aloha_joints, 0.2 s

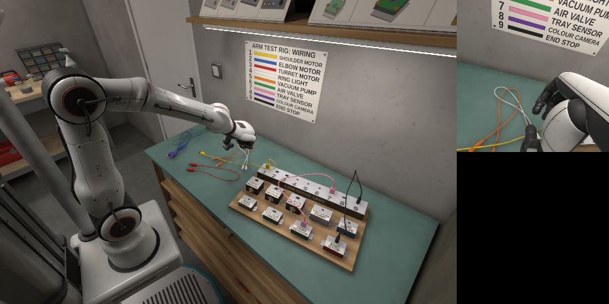R joints -10 1 124 27 20 -16, 591 180 126, -1 34 -94, 100 0 -1, 11, tips 24 43 155, 25 90 156, 9 62 105, -14 57 94, -30 55 85. Torso joints 504. Base. Camera 157 -546 731, 38 70 -60, 85 -52 -7
[-0.178, 0.019, 2.160, 0.471, 0.357, -0.274, 0.08, 0.024, 0.043, 0.155, 0.025, 0.090, 0.156, 0.009, 0.062, 0.105, -0.014, 0.057, 0.094, -0.030, 0.055, 0.085, 0.504, 0.000, 0.000, 0.000]

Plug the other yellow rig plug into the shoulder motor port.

[-0.203, 0.041, 2.198, 0.872, 0.381, -0.721, 0.08, 0.024, 0.044, 0.154, 0.025, 0.091, 0.156, 0.009, 0.062, 0.105, -0.014, 0.057, 0.093, -0.030, 0.055, 0.085, 0.504, 0.000, 0.000, 0.000]
